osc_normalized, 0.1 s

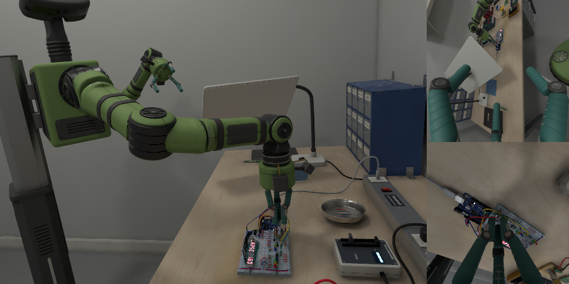R 386 -552 51, 0 0 -100, 40 -92 0, 11. L 421 37 377, -11 -85 -52, -89 32 -34, 102. Camera -98 -1060 432, 51 82 -24, 83 -55 -10

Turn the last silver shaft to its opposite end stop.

[-0.002, 0.002, -0.002, 0.000, 0.000, 0.000, 1.00, 0.000, 0.000, 0.000, 0.000, 0.000, 0.000, -1.00]
